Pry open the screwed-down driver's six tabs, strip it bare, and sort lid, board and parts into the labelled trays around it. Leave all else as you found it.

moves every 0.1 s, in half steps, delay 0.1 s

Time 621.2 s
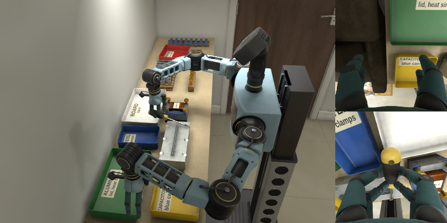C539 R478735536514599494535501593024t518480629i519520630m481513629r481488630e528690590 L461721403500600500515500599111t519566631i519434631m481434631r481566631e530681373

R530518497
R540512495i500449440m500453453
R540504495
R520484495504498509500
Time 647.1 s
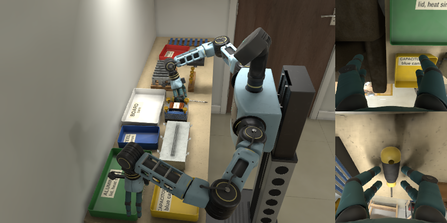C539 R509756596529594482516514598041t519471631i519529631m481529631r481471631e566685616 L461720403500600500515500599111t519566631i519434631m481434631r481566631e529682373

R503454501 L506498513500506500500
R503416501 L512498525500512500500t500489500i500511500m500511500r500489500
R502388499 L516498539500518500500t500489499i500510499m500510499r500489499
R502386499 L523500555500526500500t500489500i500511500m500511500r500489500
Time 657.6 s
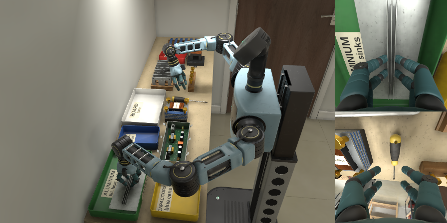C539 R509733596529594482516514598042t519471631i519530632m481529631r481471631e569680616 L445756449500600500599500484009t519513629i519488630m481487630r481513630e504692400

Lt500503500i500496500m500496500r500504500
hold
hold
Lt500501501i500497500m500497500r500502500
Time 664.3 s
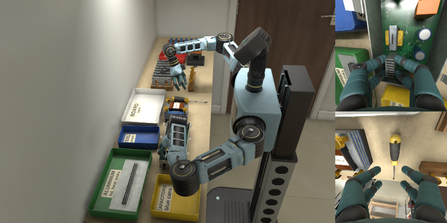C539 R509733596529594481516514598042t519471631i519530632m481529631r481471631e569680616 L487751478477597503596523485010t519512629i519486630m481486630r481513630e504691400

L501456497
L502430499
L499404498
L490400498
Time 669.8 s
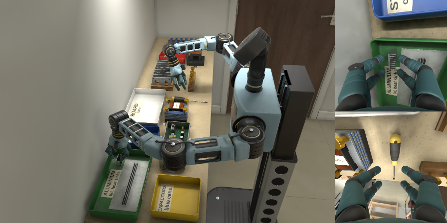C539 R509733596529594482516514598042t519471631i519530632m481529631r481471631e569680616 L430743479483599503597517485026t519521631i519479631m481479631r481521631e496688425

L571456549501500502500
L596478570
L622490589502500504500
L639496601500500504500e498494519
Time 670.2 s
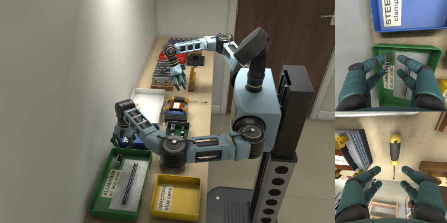C539 R509733596529594481516514598042t519471631i519530632m481529631r481471631e569680616 L438734485482598503597518485026t519521631i519479631m481479631r481521631e496684423

L650500609e497490537
L656500613502500504500e496490553
L658502614502500504500e496496572
L656500613
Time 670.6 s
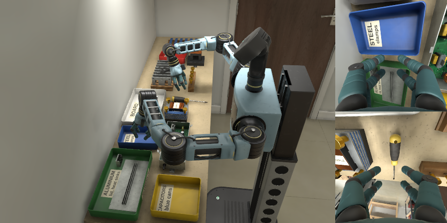C539 R509733596529594482516514598042t519471631i519530632m481529631r481471631e569680616 L460734502479598503597521485026t519521631i519479631m481479631r481521631e496683427

L648500606502500504500
L635500596
L611504579
L585512560503500501500
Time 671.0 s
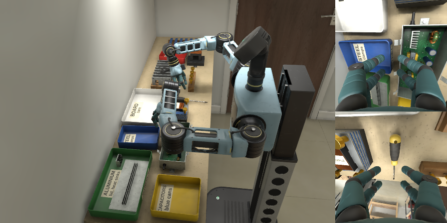C539 R509733596529594482516514598042t519471631i519530632m481529631r481471631e569679616 L483734518477597503596523485026t519521631i519479631m481479631r481521631e496682440

L555538538
L533564520
L517578508
L507578501
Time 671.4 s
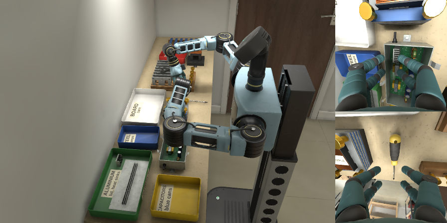C539 R509733596529594482516514598042t519471631i519530632m481529631r481471631e569679616 L494738526476597504596524485026t519521631i519479631m481479631r481521631e497684448

L504560498
L504542498t500496500i500504500m500506499r500495500
hold
L501510497t500496500i500504500m500506500r500495500
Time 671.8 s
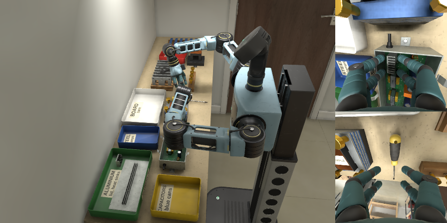C539 R509733596529594482516514598042t519471631i519530632m481529631r481471631e569679616 L494749527476597504596524485024t519520631i519479631m481480631r481520631e498689449

L501504497t500496500i500504500m500499500r500495500
Lt500496500i500504500m500499500r500495500
Lt500496500i500499500r500499500
Lt500493497i500514494m500515494r500487494
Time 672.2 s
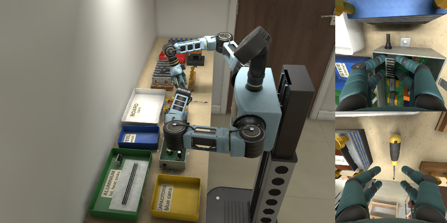C539 R509733596529594482516514598042t519471631i519530632m481529631r481471631e569679616 L494750527476597504596524485016t519515631i519483631m481482631r481515631e498689449

Lt500477487i500539476m500540476r500463476
Lt500465474i500551452m500552453r500451452
Lt500463470i500552445m500552446r500450445
hold
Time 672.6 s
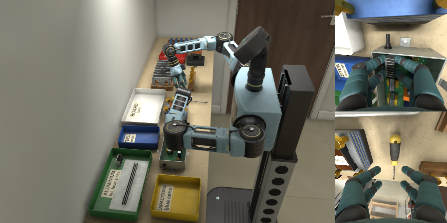C539 R509733596529594481516514598042t519471631i519530632m481529631r481471631e569679616 L494751527477597504596523485011t519512629i519485630m481485630r481512630e498690449

Lt500464472r500451446
Lt500465472m500551445
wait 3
L501492497
L501486497
L501474497
L501458497
L502434499
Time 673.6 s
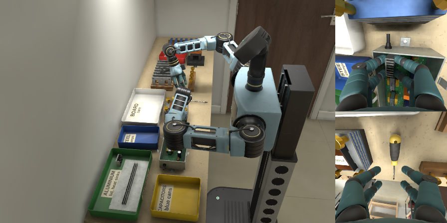C539 R509733596529594481516514598042t519471631i519530632m481529631r481471631e569679616 L494749527477597504596524485010t519512629i519485630m481485630r481512630e498689449

L501410497
L497402493
L488410484
L471436465
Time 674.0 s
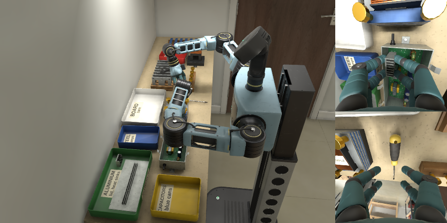C539 R509733596529594481516514598042t519471631i519530632m481529631r481471631e569679616 L494738527476597504596524485010t519512629i519485630m481485630r481512630e497683448

L449462446499500498500
L422484421
L401494400t500465473i500551444r500451447
L384498382499500498500
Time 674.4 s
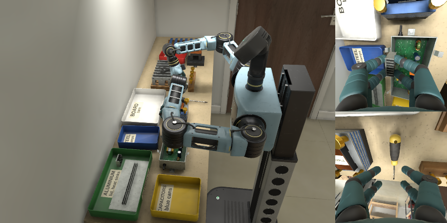C539 R509733596529594481516514598042t519471631i519530632m481529631r481471631e569679616 L487730520477597504596523485010t519512629i519485630m481485630r481512630e496680441

L375498373498500496500
L371498368
L367498365498500496500
L367500365
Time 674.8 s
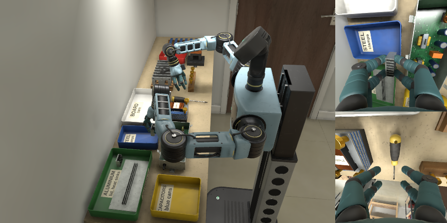C539 R509733596529594481516514598042t519471631i519530632m481529631r481471631e569679616 L468730502479598504597521485010t519512629i519485630m481485630r481512630e496681425

L367500365498500496500
L368500367
L374500369
L387504383499500498500
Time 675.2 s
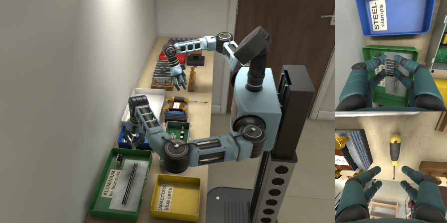C539 R509733596529594481516514598042t519471631i519530632m481529631r481471631e569679616 L447730482481598504597519485010t519512629i519485630m481485630r481512630e498681415

L406510400
L429524427
L452534449498500501500
L474530472
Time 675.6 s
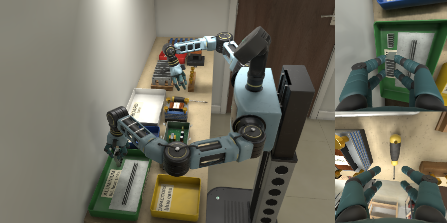C539 R509733596529594482516514598042t519471631i519530632m481529631r481471631e569679616 L431731466483598504597517485010t519512629i519485630m481485630r481512630e498682413

L489520485
L497508495
hold
hold
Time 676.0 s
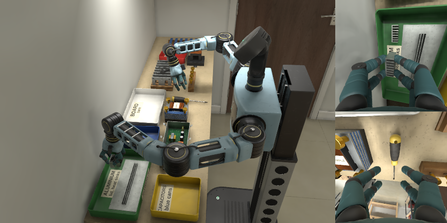C539 R509733596529594482516514598042t519471631i519530632m481529631r481471631e569679616 L427735463483598503597517485010t519512629i519485630m481485630r481512630e498684414

Lt499465474i500551443
L502500499
L503508497
L502520495500498500500
L502546495
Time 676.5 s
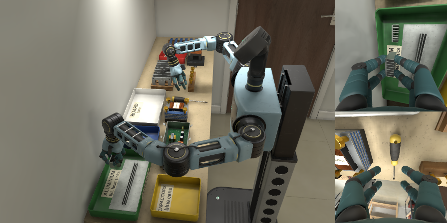C539 R509733596529594482516514598042t519471631i519530632m481529631r481471631e569679616 L427736463483598503597518485010t518512629i519485630m481485630r481512630e498684414

L502568495
L503576497
L504570498
L504554498
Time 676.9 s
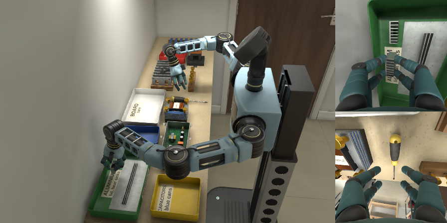C539 R509733596529594482516514598042t519471631i519530632m481529631r481471631e569679616 L427746462483598502597517486010t518512629i519485630m481485630r481512630e498688414

L504536498t501472482i500545461m500546462r500457464
L502520499t500490495i500519491m500519491r500482491
Lt500501500i500499500m500499500r500501500
Lt499503500i500497500m500497500r500503500
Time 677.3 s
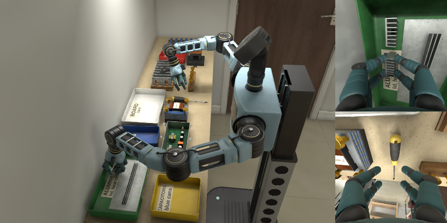C539 R509733596529594482516514598042t519471631i519530632m481529631r481471631e569679616 L427752462483598502597518486012t518513629i519485630m481484630r481513630e498691415

Li500497500m500497500r500503500
Lt500501500
Li500499500
Lr500501500
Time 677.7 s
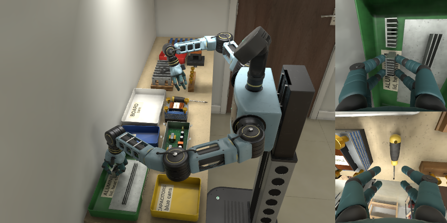C539 R509733596529594482516514598042t519471631i519530632m481529631r481471631e569679616 L427752462483598502597518486018t518516629i519481630m481481631r481517630e498691415

Lt500503501i500499500m500499500r500503500
Lt500504501i500498500m500498500r500503500
Lt500504501r500503500
hold
Li500499501r500502501
R501496497500502500500t500506500i500493500m500494500r500506500 L503496497t500501501
R500482487500506500500t500512500i500487500m500488500r500512500 L503480497
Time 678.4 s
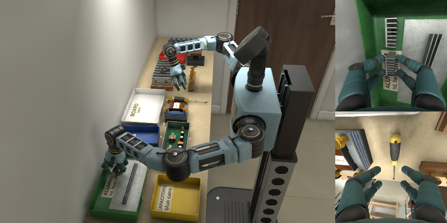C539 R509733596529594482516514598042t519471631i519529632m481529631r481471631e569679616 L427752462483598502597518486025t518520630i519479631m481479631r481521631e498691415

R498468472501512502500t500512500i500487500m500487500r500512500 L503458497
R494466443503522501500t500504499i500492498m500492498r500507499 L505426496
R489472415505534502500t500519492i500471486m500471486r500528487 L507402492
R483484378505550502500t500506498i500489496m500490497r500509497 L520404477
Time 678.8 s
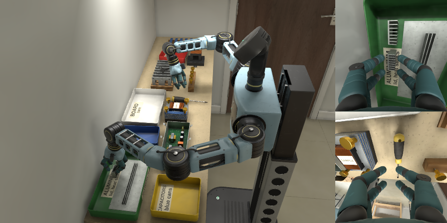C539 R508729591527594480523514596017t519483630i519516631m481516630r481483630e569679616 L427745462482598502597518485026t518521631i519479631m481479631r481521631e498689414

R478492347505562502500t500517493i500475486m500475487r500525487 L536422459
R474496325507572501500t500493504i500511505m500509505r500491505 L560452430
R473496312507578501500 L581476403
R473498308507580501500m500510504r500491504e416470462 L601490381
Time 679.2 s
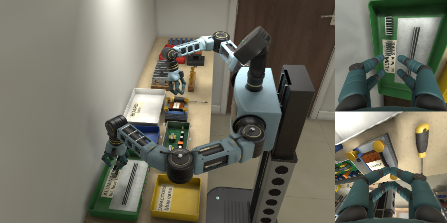C539 R503728569520595477552510585001t519490629i519506627m481508628r481492628e563677614 L433734456482598503597518485026t518521631i519479631m481479631r481521631e500684406

R474498305507580501500 L612496369
R474498305506582499500m500502501r500498500 L610498375
R474498305506582499500 L599500390
R472500306505582497500e384454397 L576500417
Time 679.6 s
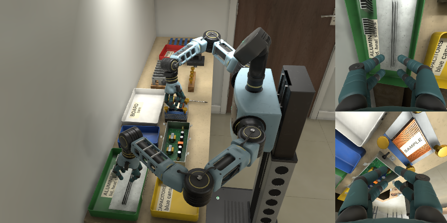C539 R498728539510597476583506556014t519485631i519515631m481515631r481485631e549672608 L448733436481598503597519486026t518521631i519479631m481479631r481521631e513684386

R472500306505580497500e386454376 L555502442
R472500310505578496500e397454362
R474500320503576497500 L517500484
R478506343503566497500 L508500494
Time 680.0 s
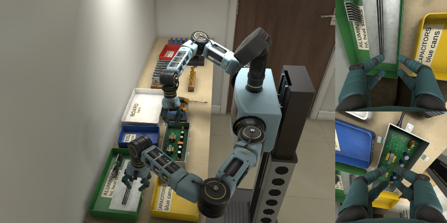C539 R493728510502598478598502517014t519485631i519515631m481515631r481485631e531665591 L456733427482598503597518486026t518521631i519479631m481479631r481521631e524685376

R484516369501556497500
R488546407500540500500
R492574440500526500500 L503498503
R497588469498514501500
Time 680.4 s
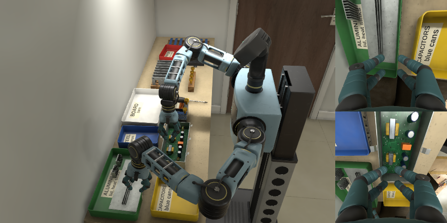C539 R490732490498598480599500489014t519485631i519515631m481515631r481485631e521662571 L457733426483598503597518486026t518521631i519479631m481479631r481521631e525685376

R499586487
R501566497
R502546499t500505500i500496500m500494500r500504500
R503524501
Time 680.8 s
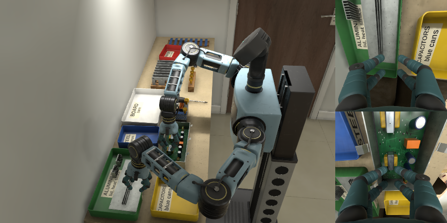C539 R489744487497598480599500485014t519485631i519515631m481515631r481485631e518667567 L457733427483598503597518486026t518521631i519479631m481479631r481521631e525685376

Rt500505500i500496500m500494500r500504500
Rt500505500i500496500m500494500r500504500
Rt500505500i500496500m500494500r500504500
Rt500505500i500496501r500504501
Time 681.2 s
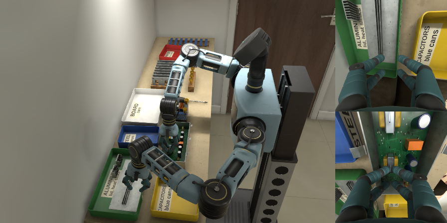C539 R489746487497598480599500485002t519491631i519510631m481507631r481490631e518668566 L457733426483598503597518486026t518521631i519479631m481479631r481521631e525685376

R503500501t500500499i500496500r500504500
Rt500499499i500496500r500505500
Rt500518490i500476485m500474483r500525485
Rt500533477i500459463m500456459r500542462
